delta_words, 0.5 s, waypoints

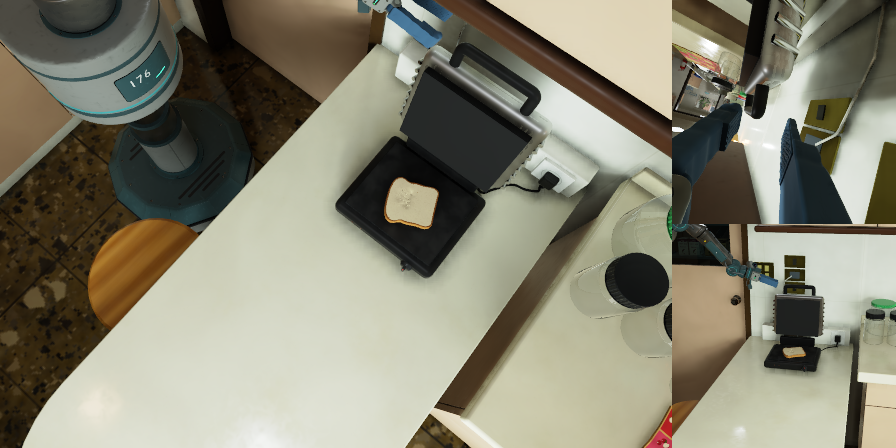R 212 772 629, 87 36 -34, 35 4 94, 52. Camera 1163, 2 96 28, 100 -2 0

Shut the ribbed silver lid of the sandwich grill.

R right 3 up 1 away 2 tipnear 1 tipright 1
